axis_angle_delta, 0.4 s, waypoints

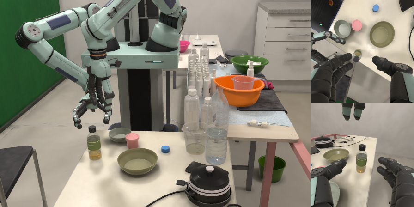R 607 -88 121, 93 25 -26, 26 -97 0, 90, tips 0 -57 177, 15 55 178, -15 55 178. L 700 -9 248, 0 0 -100, 77 64 0, 55, tips 0 39 177, 15 -38 178, -15 -38 178. Camera 1835 325 737, -91 -11 -39, -11 99 -3

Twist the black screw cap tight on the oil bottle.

right position: -0.7 -0.2 0.8; rotation: 0.22 -0.48 -0.85 0.7; thumb: 0.0 0.0 0.0; index: 0.0 0.0 0.0; middle: 0.0 0.0 0.0
left position: 0.0 0.0 0.0; rotation: 0.70 0.72 -0.02 0.2; gripper: 5.5; thumb: 0.0 0.0 0.0; index: 0.0 0.0 0.0; middle: 0.0 0.1 0.0
